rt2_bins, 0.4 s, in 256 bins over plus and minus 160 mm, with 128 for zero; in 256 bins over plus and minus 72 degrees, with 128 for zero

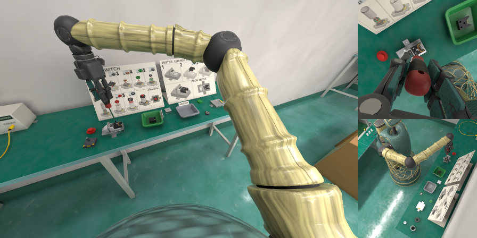R 641 280 223, 1 0 -100, -50 -87 0, 31. Head -6 41. Camera 134 -9 496, 75 -8 -66, -10 -99 0

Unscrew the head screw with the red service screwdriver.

0 128 128 128 128 128 45 255 128 128
